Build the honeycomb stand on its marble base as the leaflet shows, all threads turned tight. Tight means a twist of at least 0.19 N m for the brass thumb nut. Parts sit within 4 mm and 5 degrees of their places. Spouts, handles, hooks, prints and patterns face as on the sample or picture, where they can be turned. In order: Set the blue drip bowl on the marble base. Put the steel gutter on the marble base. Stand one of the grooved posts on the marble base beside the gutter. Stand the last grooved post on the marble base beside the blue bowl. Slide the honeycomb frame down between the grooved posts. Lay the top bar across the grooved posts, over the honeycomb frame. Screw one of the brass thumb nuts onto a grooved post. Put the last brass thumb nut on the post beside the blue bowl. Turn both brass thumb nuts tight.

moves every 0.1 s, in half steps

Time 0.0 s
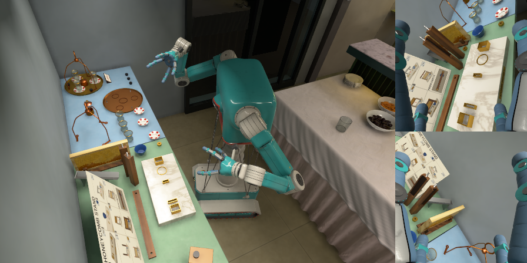C545 R462668518453515413413506548126t500427623i572500623m500572623r428500623e484727591 L522715418420529552553493585126t500573623i573500623m500427623r427500623e618743412

R502498501 L500498500
E509510
E529531
E550554
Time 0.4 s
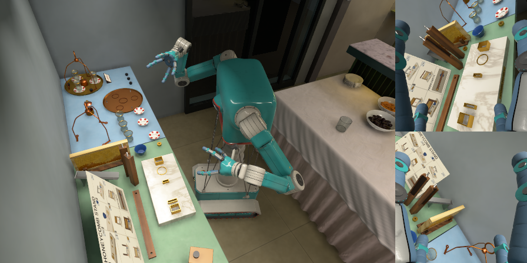C545 R462668518453515413413506548126t500427623i572500623m500572623r428500623e484727591 L522715417420529552553493585126t500573623i573500623m500427623r427500623e618743412

E557562
E544548
hold
hold
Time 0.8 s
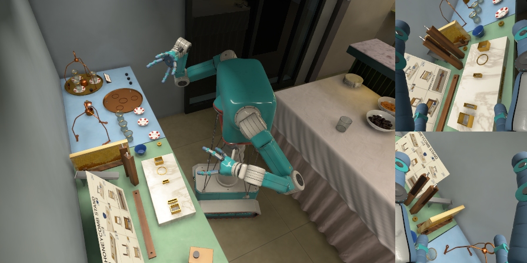C545 R462668518453515413413506548126t500427623i572500623m500572623r428500623e484727591 L522715417420529552553493585126t500573623i573500623m500427623r427500623e618743412

hold
hold
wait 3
R500492500 L502492501e493504502
R501480498e502484501 L502482501e483504503
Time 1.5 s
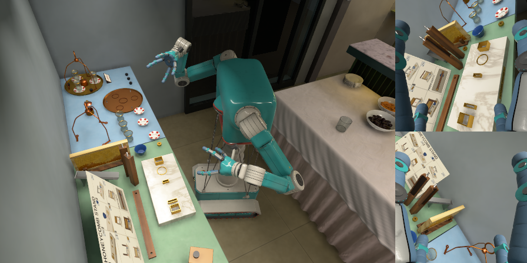C545 R462668518453515413413506548126t500427623i572500623m500572623r428500623e484727591 L522715418420529553553493585126t500573623i573500623m500427623r427500623e617743412

R503466500e504470501 L503468500e478498503
R503456500e504460501 L503458500e476486502
R502448501e504454501 L500448500e478476496
R502444501e502448501 L500442500e479470492
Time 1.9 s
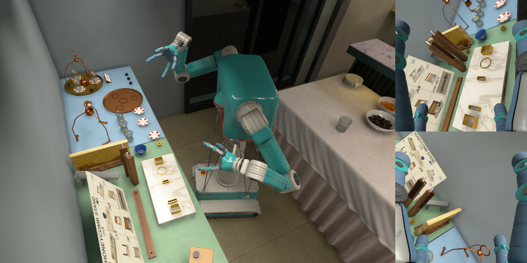C545 R462659518453515413413506548126t500427623i572500623m500572623r428500623e484718591 L522706418420529552553493585126t500573623i573500623m500427623r427500623e612741412

R502450501e503454502 L500450500e484470495
R500456500e504460501 L500456500e487470501
R500458500e506460502 L502456501e489470502
R500458500e506460502 L502456501e490468503
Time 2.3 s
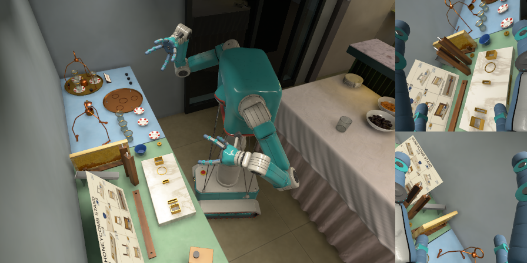C545 R462649518453515413413507548126t500427623i572500623m500572623r428500623e485708591 L522696418420529552553493585126t500573623i573500623m500427623r427500623e609734411

R502454501e504458501 L500454500e490466500
R502454501e504458501 L500454500e490466500
R500456500e503460502 L500458500e490466503
R500458500e503460502 L500458500e490468503
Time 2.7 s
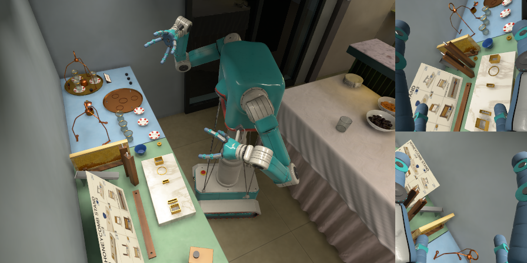C545 R462640518453515413413507548126t500427623i572500623m500572623r428500623e486698592 L522687418420529552553493585126t500573623i573500623m500427623r427500623e607726411

R500456500e503458502 L500454500e490466500
R501456498e503458500 L501454498e487466501
R501458498e504460501 L503458500e488468503
R500466500e506468502 L502466501e490472510
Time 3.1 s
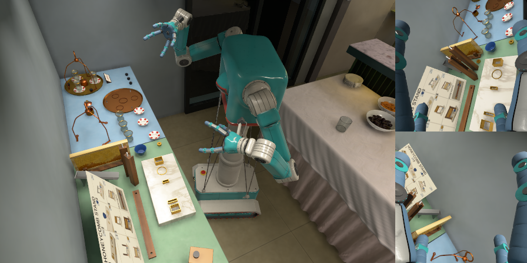C545 R462631517453515413413506548126t500427623i572500623m500572623r428500623e486689592 L522678417420529553553493585126t500573623i573500623m500427623r427500623e604719411

R499476502e508480503 L500476500e489480515
Re506492502 Le490494510
L500496500
R503498500
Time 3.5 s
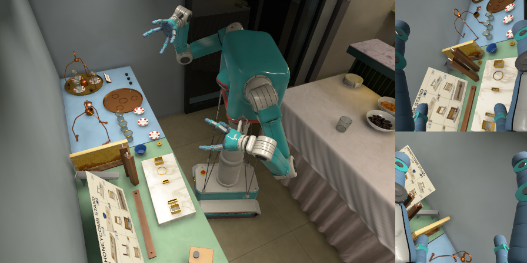C545 R462629518453515413413507548126t500427623i572500623m500572623r428500623e487687592 L522675417420529553553492585126t500573623i573500623m500427623r427500623e603717413

hold
hold
L487506501496502499500t500495500i495500500m500505500r505500500
L473516500491506498500t500488500i488500500m500512500r512500500
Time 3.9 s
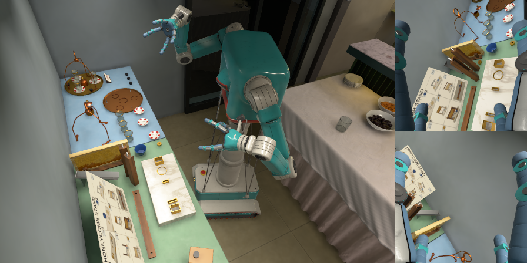C545 R462628518453515413413506548126t500427623i572500623m500572623r428500623e487687592 L521676418420530553553493584126t500572623i572500623m500428623r428500623e602717413

L453530500485510497500t500488500i488500500m500512500r512500500
L436542500480512493500t500490500i489500500m500511500r511500500
L422552505476516492500t500494500i489500500m500511500r511500500
L417558511472518494500t500495500i496500500m500504500r504500500
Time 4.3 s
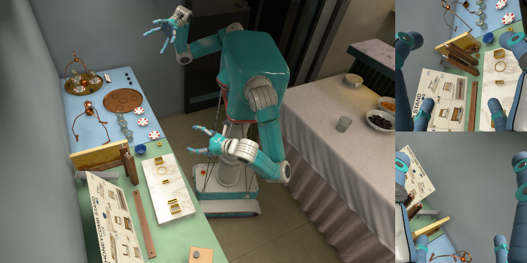C545 R462628518453515413413506548126t500427623i572500623m500572623r428500623e487687592 L507685418427540555561502579102t500558624i557500624m500443624r443500624e592717407

L417562521471518496500t500495500i496500500m500504500r504500500
L420564531469518495500t500499500i499500500m500501500r501500500
L426564543468516496500t500495501i482500499m500518499r518500499
L432564552468518496500t500501500i498500500m500502500r502500500
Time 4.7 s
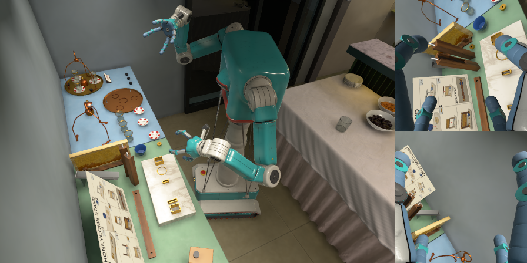C545 R462628518453515413413506548126t500427623i572500623m500572623r428500623e487687592 L490700424436555553571517568092t500554624i551500624m500449624r449500624e579717403

L439562562470518498500t500493500i490500500m500510500r510500500
L446560570470518500500t500499499i507500500m500493500r493500500
L452560576470518503500e447514518
L455558581472516501500e445516524
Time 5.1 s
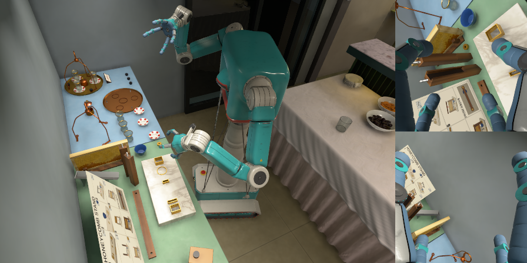C545 R462628518453515413413506548126t500427623i572500623m500572623r428500623e487687592 L477714438443567548579530553086t500551623i549500624m500451624r451500624e568718404

L457556582472516501500e441514526
L458558581472518501500e440510528
L456560580472518501500e438510534
L453560577470518503500e436508537
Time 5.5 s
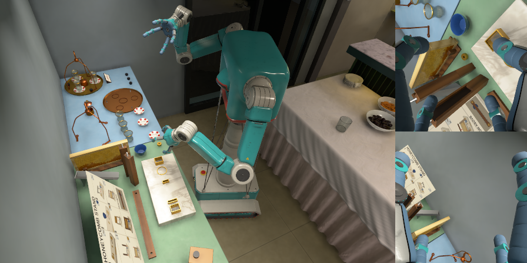C545 R462628518453515413413506548126t500427623i572500623m500572623r428500623e487687592 L467728455448576539585540535090t500552623i552500623m500448623r448500623e555721411

L448562574469518505500e435506541
L445562571469518505500e435502544
L441564566471518506500e431490533
L438566561471518506500e425478524
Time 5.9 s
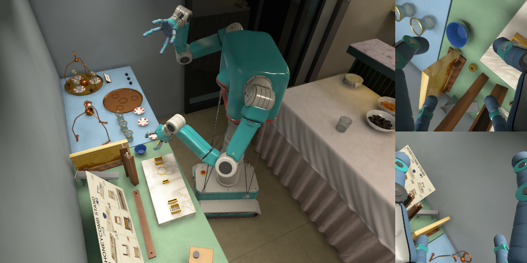C545 R462628518453515413413506548126t500427623i572500623m500572623r428500623e487687592 L455742471450582528587548513090t500552623i552500623m500448623r448500623e540721419

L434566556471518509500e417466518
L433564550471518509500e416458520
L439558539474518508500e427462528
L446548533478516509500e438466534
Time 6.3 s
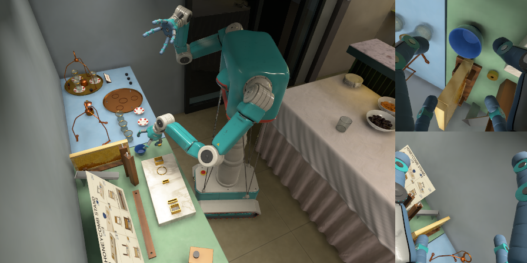C545 R462628518453515413413507548126t500427623i572500623m500572623r428500623e487687592 L441757481449584517584553491090t500552623i552500623m500448623r448500623e523713424

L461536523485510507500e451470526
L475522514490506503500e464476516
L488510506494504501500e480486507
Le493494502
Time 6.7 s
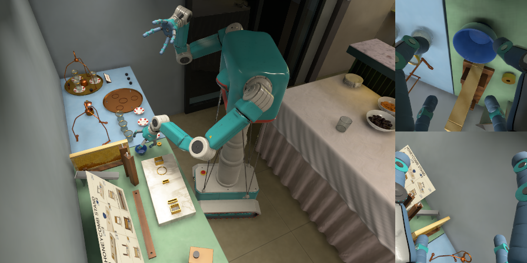C545 R462629518453515413413507548126t500427623i572500623m500572623r428500623e487687592 L434763484447584513582555481090t500552623i552500623m500448623r448500623e515708429

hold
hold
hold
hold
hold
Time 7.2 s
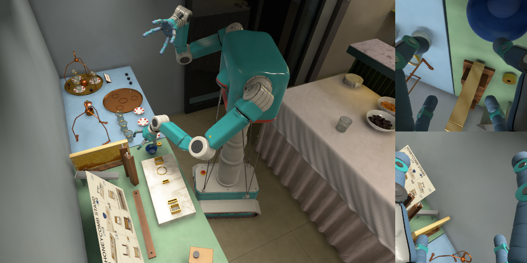C545 R462628518453515413413506548126t500427623i572500623m500572623r428500623e487687592 L434763485447584513582555481090t500552623i552500623m500448623r448500623e515708429

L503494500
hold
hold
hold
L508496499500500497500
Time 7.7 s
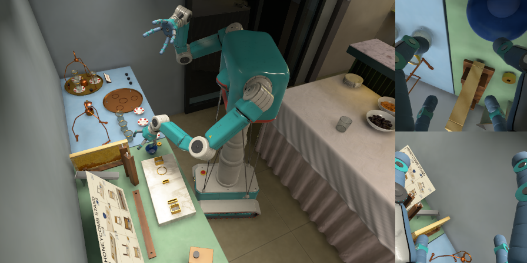C545 R462628518453515413413507548126t500427623i572500623m500572623r428500623e487687592 L434762484447584513582555481090t500552623i552500623m500448623r448500623e515708428

L517496500499498492500
L528496503497498483500
L535494503497498478500
L538494503495498476500
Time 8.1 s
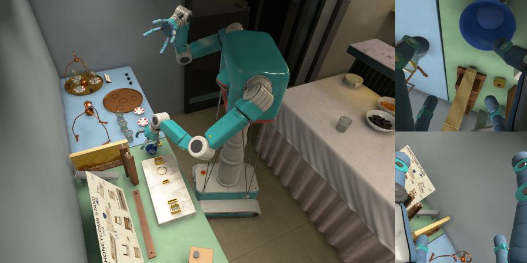C545 R462628518453515413413507548126t500427623i572500623m500572623r428500623e487687592 L439762485456589511587545482090t500552623i552500623m500448623r448500623e514707428

L536494502495498476500
L529494501497500480500
L519496501499500487500
L510498500499500494500
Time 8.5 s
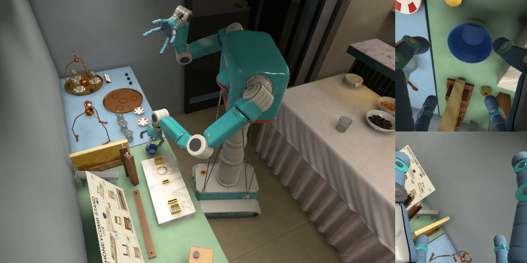C545 R462628518453515413413507548126t500427623i572500623m500572623r428500623e487687592 L446762485469595509593532481090t500552623i552500623m500448623r448500623e512705428

hold
L502496501
hold
L500498500
L499508502498498499500
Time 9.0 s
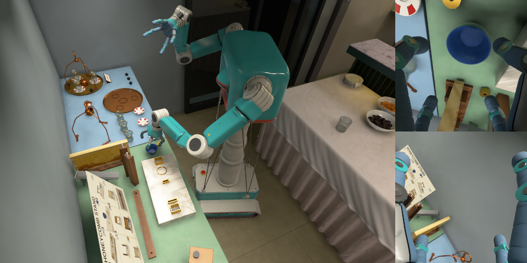C545 R462628518453515413413506548126t500427623i572500623m500572623r428500623e487687592 L446762485470595509593531481090t500552623i552500623m500448623r448500623e512705429

L496522502495498496500
L495538504492498497500
L494550505491498496500
L495554504491498496500
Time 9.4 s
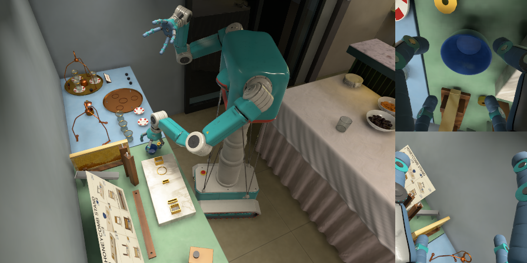C545 R462628518453515413413506548126t500427623i572500623m500572623r428500623e487687592 L445770486473596504594528481090t500552623i552500623m500448623r448500623e511706434

L496550502492498497500e491500533
L497538500e493500522
L500524500e499502514
L503512500
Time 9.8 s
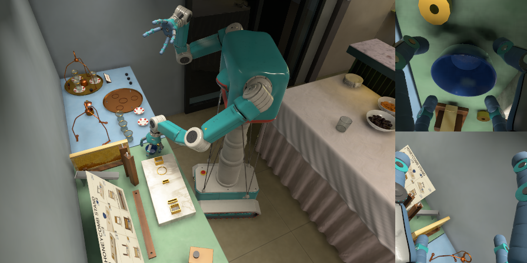C545 R462628518453515413413507548126t500427623i572500623m500572623r428500623e487687592 L444779486474597500595526481090t500552623i552500623m500448623r448500623e510706440

L503502500
hold
Lt500494500i496500500m500503500r503500500
Lm500504500r504500500
Li496500500m500504500r504500500
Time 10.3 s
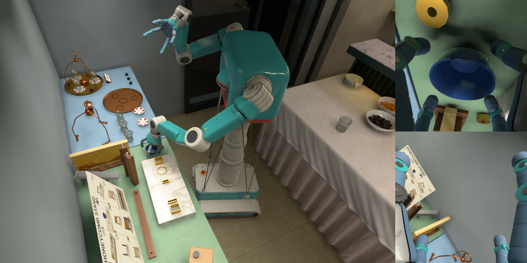C545 R462628518453515413413506548126t500427623i572500623m500572623r428500623e487687592 L444780486474597500595526481084t500548623i550500623m500450623r450500623e510706440

Li495500500m500504500r504500500
Lt500499500m500505500r505500500
Lt500498500i495500500m500505500r505500500
Lt500496500i495500500m500505500r505500500
Lt500495500i495500500m500505500r505500500
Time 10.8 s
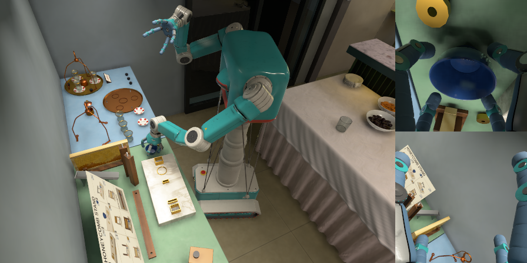C545 R462628518453515413413506548126t500427623i572500623m500572623r428500623e487687592 L444780486474597500595526481075t500544623i544500623m500456623r456500623e510706440

Lt500495500i495500500m500505500r505500500
Lt500495500i495500500m500505500r505500500
Lt500495500i495500500m500505500r505500500
Lt500495500i495500500m500505500r505500500
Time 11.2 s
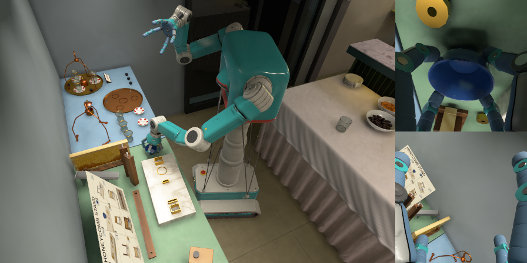C545 R462628518453515413413506548126t500427623i572500623m500572623r428500623e487687592 L444780486474597500595526481064t500538623i538500624m500461624r462500624e510706440

Lt500501500i499500500m500501500r505500500
Lt500496499i493500499m500507499r506500499
Lt500491498i487500497m500514497r513500497
Lt500486497i481500495m500519495r518500495
hold
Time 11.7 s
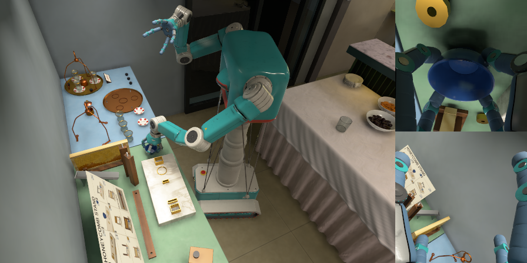C545 R462628518453515413413507548126t500427623i572500623m500572623r428500623e487687592 L444780486474597500595526481061t500537623i537500623m500463623r463500623e510706440

hold
L502486501
L500474500
L500462500
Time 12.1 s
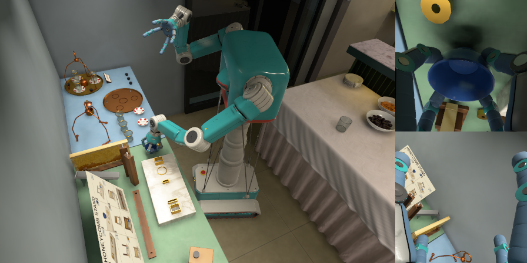C545 R462628518453515413413507548126t500427623i572500623m500572623r428500623e487687592 L444777486474597500595526481061t500537623i537500623m500463623r463500623e509706439

L500456500
L502460501
L503472500
L503484500
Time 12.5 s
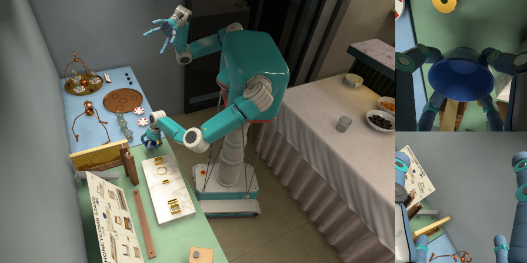C545 R462628518453515413413506548126t500427623i572500623m500572623r428500623e487687592 L444770486474597500595526481061t500537623i537500623m500463623r463500623e508703436

hold
L500496500
hold
L503496500
